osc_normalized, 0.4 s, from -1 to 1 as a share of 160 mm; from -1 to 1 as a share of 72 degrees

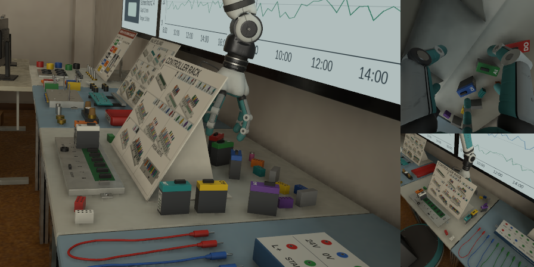R 559 -76 893, -17 6 -98, 94 -27 -18, 126, tips 0 -71 146, 67 -22 147, 42 57 146, -41 58 147, -68 -22 146. Base. Camera 124 -1185 1160, 32 92 -24, 95 -31 9

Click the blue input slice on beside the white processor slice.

[-0.039, -0.256, -0.067, 0.016, 0.044, -0.054, -0.59, 0.000, 0.000, 0.000, 0.000, 0.000, 0.000, 0.000, 0.000, 0.000, 0.000, 0.000, 0.000, 0.000, 0.000, 0.000, 0.000, 0.000, 0.000]
